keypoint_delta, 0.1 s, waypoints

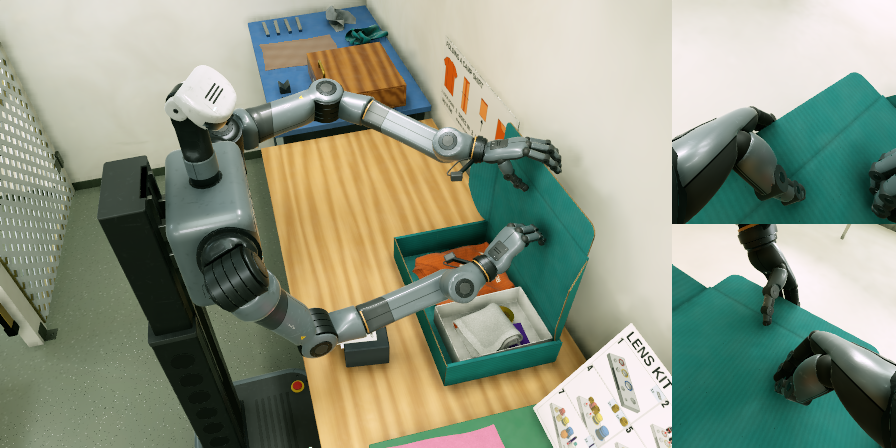R 403 947 924, 82 35 45, 31 -94 16, 0, tips 16 41 123, 24 52 125, 6 51 125, -13 52 121. L 419 825 998, 73 64 -24, -61 77 19, 74, tips 16 -2 123, 28 -93 124, 6 -92 125, -17 -92 121. Base. Camera 1214, -4 69 72, 100 6 0

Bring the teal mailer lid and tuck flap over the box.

R500500501500500498500500498t501502500i500498499m500499499r499500500 L500502500503496500498504501t500499500i500502501m500500500r500500500
